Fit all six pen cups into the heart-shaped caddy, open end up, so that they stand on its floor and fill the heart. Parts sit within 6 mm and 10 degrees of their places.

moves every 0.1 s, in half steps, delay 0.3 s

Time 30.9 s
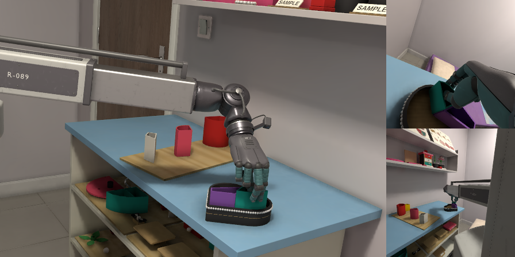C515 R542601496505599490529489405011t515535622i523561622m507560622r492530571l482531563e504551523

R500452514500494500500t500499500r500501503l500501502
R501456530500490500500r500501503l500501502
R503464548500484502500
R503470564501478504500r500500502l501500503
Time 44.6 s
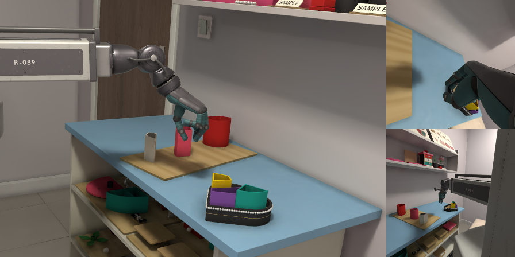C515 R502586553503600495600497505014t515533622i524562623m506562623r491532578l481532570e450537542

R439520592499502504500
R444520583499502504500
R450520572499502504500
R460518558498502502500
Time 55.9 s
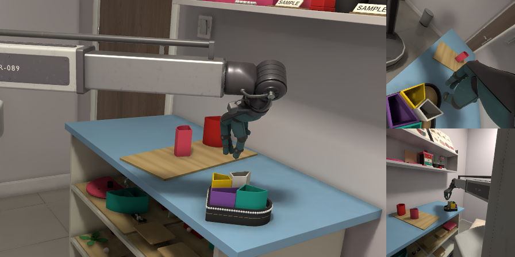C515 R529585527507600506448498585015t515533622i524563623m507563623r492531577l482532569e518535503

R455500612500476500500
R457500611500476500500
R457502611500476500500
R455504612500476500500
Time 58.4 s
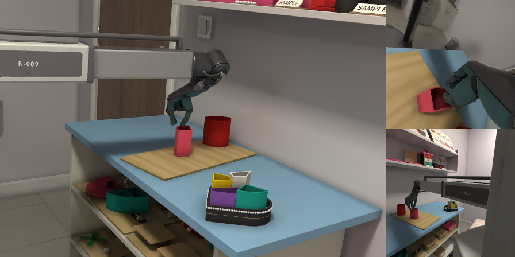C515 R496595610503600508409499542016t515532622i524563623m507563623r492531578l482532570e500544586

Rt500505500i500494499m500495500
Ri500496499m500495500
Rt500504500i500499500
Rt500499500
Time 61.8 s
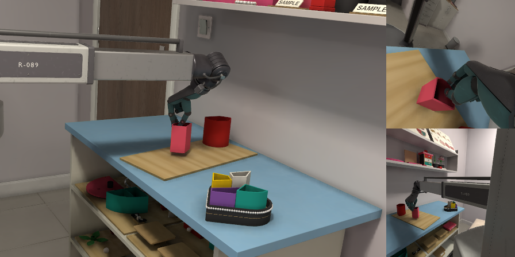C515 R496593610503600507409500542000t516542621i523560622m506552623r492529564l483531557e500541585

R562492438500532500500
R571496428500538500500
R577496419498544500500
R580496415498548500500
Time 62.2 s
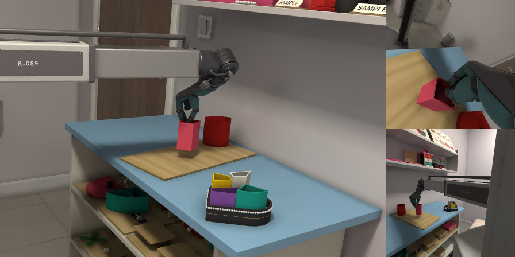C515 R505590601504600506417499556000t516542621i523560622m506552623r492529564l483531557e507539573

R580496413500550500500
R581494408500552498500t498512494m499491495r500500498
R579492407500554498500
R577490405500554498500
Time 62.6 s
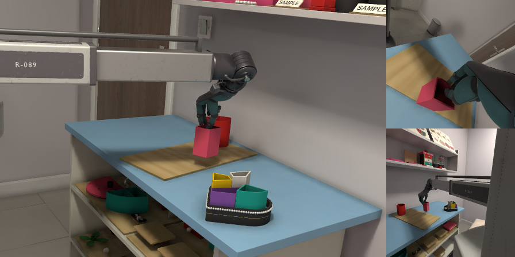C515 R522589584505600504440499580000t516542621i523560622m506552623r492529564l483531557e516539552

R574488401500556498500
R570486400499556496500
R563488399499554496500
R559488396499554496500
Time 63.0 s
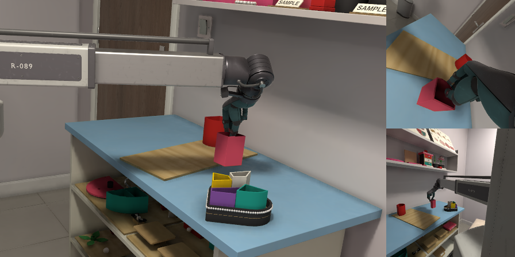C515 R538588564506600502476500597000t515542621i523560622m505552622r492529564l483531557e522537531

R552492393499552496500
R542494393499550496500
R528498397499546496500
R515504404501544496500
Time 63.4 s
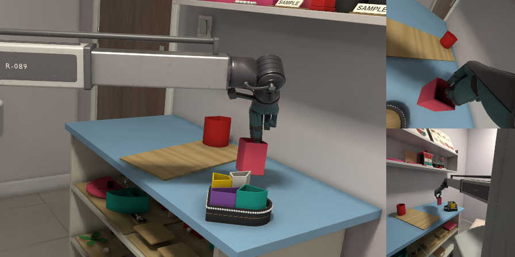C515 R552585543508600499516500599000t515542621i523559622m505552622r492529564l483531557e522535512

R501510414501540496500
R491512426499534496500
R486512442500528498500
R485512460500520498500
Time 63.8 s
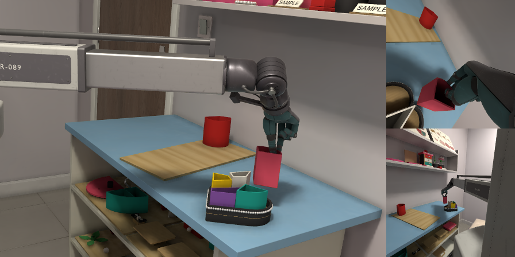C515 R557586521510599497548498588000t515542621i523559622m505552622r492529564l483531557e517536497

R490506477500512500500
R495502493500504500500
hold
R500500500
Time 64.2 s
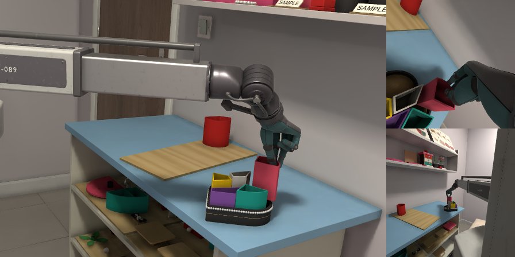C515 R554588510511599495563497577000t515542621i523559622m505552622r492529564l483531557e510538491

hold
R498502498t498512495m500491495
R494504499500502502500
R492504499
R490504500500502502500
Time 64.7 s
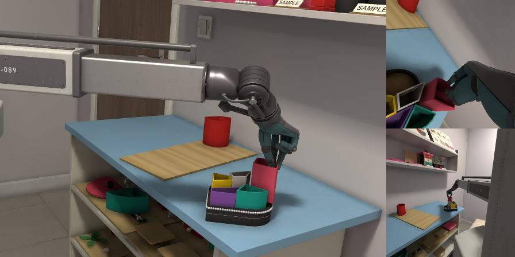C515 R554588510510599495564497577000t515542621i523559622m505552622r492529564l483531557e509538491

R491504497
R493504497
R496508499
R498510500
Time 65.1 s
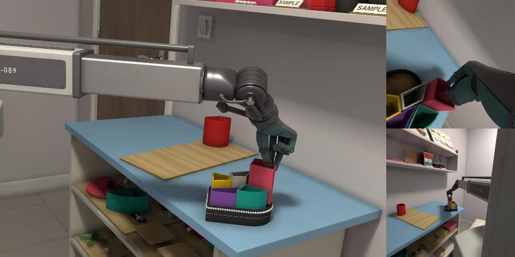C515 R552589510509599495565498576000t515542621i523559622m505552622r492529564l483531557e508539492

R500510500
R502510500
R504510499
R504510499
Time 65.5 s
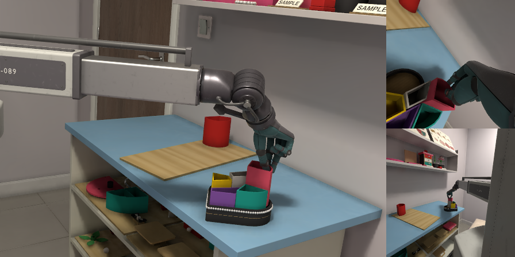C515 R551591510509599495565498576000t515542621i523559622m505552622r492529564l483531557e507540492

R502510500
R502510500
R502510500
R502510498
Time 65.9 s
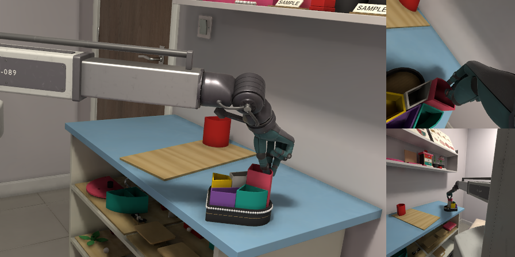C515 R552593510509599495565498576000t515542621i523559622m506552622r492529564l483531557e507542492

R500508498
R500506498t497512495i500496499
hold
R500500498
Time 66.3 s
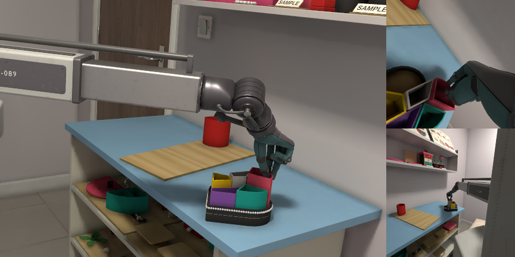C515 R552595510509599495565498576000t515542621i523559622m506552622r492529564l483531557e508544492

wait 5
Rt498510496i500497499m500492496
Rt499504498i500499499m500496498r500500499
Rt500499500i499500500m499500500r500500499l501500500
Ri500501500m499500500r499500500l499500500
Rm500501500r499500500l500500501
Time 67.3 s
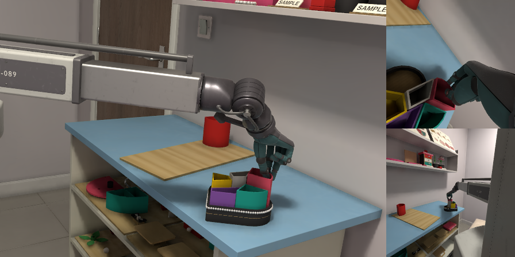C515 R552595510509599495565498576000t515542621i524560622m506552622r492529564l483531557e508544492

Rt499499500i500501500r500500499l500500501
Rt499497500i500502500m500502499r501500500l501500500
Rt499496500i500503500m500503499
Ri500502500
Rt500497500m500504500r499500503l500500503
